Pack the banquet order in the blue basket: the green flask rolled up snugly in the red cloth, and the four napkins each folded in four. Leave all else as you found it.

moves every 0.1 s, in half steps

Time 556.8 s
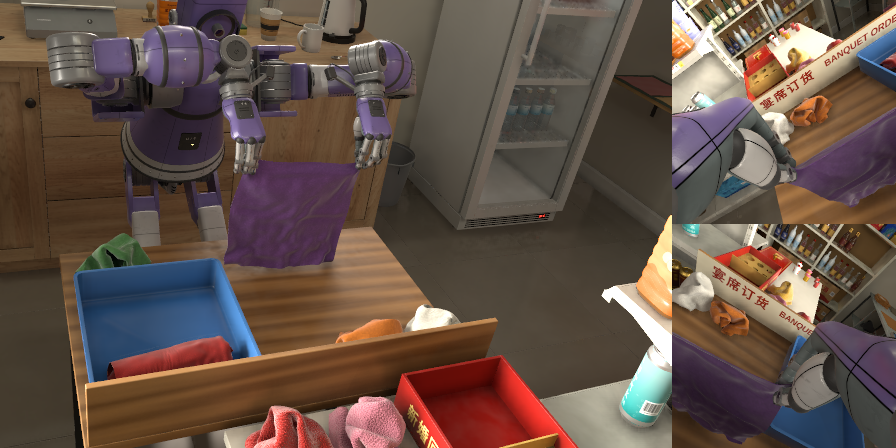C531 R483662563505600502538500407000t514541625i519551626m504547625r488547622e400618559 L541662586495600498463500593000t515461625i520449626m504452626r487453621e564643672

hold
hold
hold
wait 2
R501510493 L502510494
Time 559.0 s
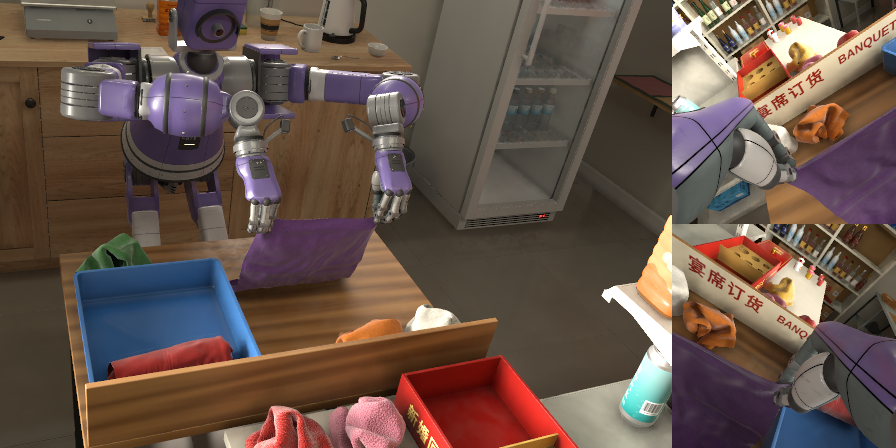C531 R495679534505600502538500407000t514541625i519551626m504547625r488547622e406631554 L552679557495600498463500593000t515461625i520449626m504452626r487453621e564644653

R515530465 L515530465
R513528466 L515528465
R513528466e517514499 L513528466
R514528462e518510500 L515530465
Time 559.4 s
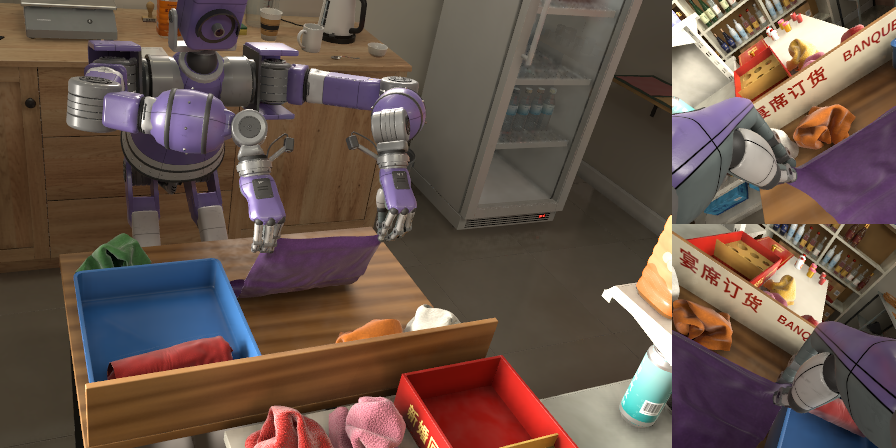C531 R498685526505600502538500407000t514541625i519551626m504547625r488547622e410635553 L555684550495600498463500593000t515461625i520449626m504452626r487453621e563646647

R514528462e520518499 L516530463
R514530462e520520499 L516530463
R515532465e523524498 L515532465
R512532468 L513532466
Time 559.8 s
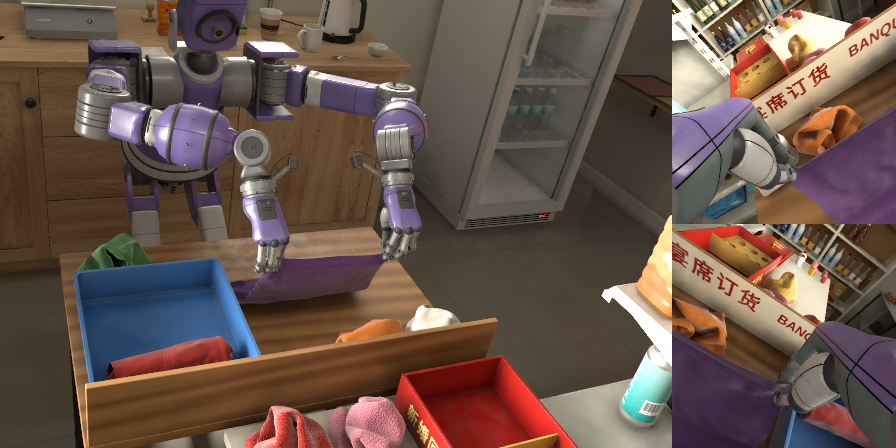C531 R501691519505600502538500407000t514541625i519551626m504547625r488547622e414639553 L558691542495600498463500593000t515461625i520449626m504452626r487453621e561648640

R511534472 L512532471
R508538475 L510536477
R510538479 L507538480
R507542485 L506544484
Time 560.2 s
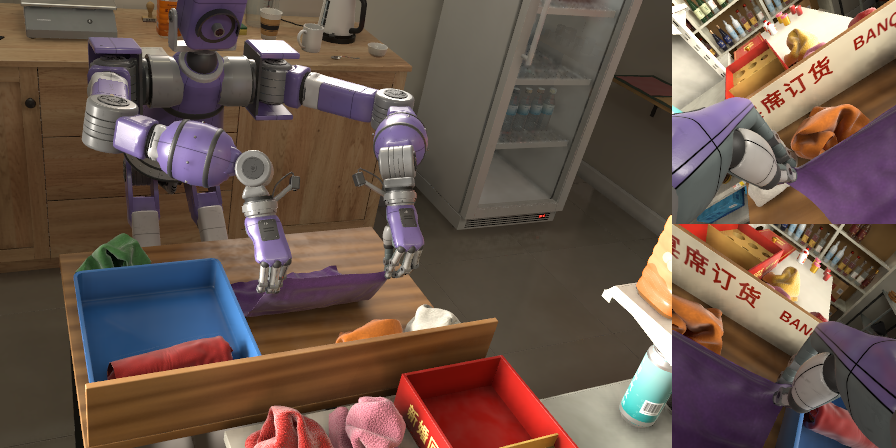C531 R503698514505600502538500407000t514541625i519551626m504547625r488547622e417644553 L560698537495600498463500593000t515461625i520449626m504452626r487453621e560651636

R505542488 L505542488
R501528493 L502528494
L501510498
R500500500
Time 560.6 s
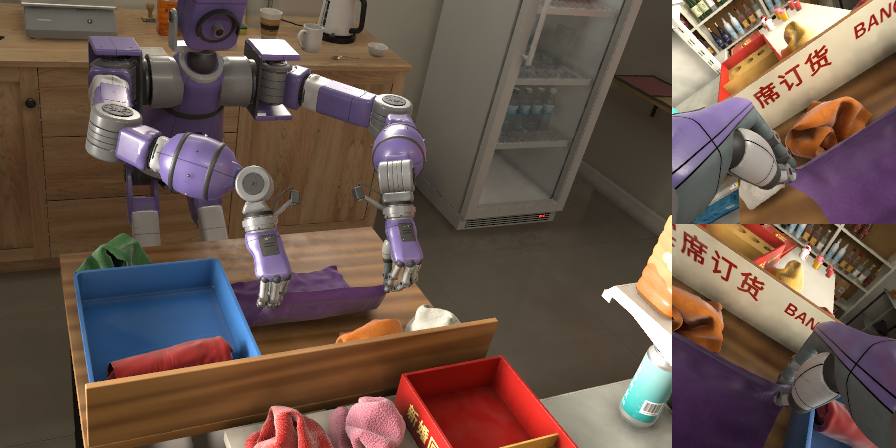C531 R503704512505600502538500407000t514541625i519551626m504547625r488547622e418648553 L561704535495600498463500593000t515461625i520449626m504452626r487453621e559654634

hold
hold
R490492521496500502500e486480498 L489492522496498499500e510486525
R482484540490498502500e473472495 L478484544493498496500e519488554
